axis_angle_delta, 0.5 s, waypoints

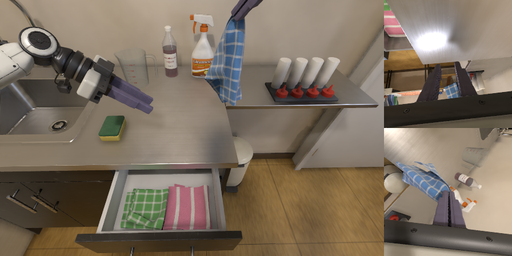R 605 -105 1268, 56 34 -75, 54 54 65, 2. L 559 130 1048, 11 -73 -67, 99 15 0, 31. Base. Head 0 46. Camera 151 0 1370, 70 0 -72, 0 -100 0

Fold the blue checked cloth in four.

right position: -0.2 -0.3 -0.1; rotation: 0.67 0.40 -0.62 18.2; gripper: 0.3
left position: 0.0 0.0 0.0
base: 0.0 0.0 0.0
head: 0.0 -0.1
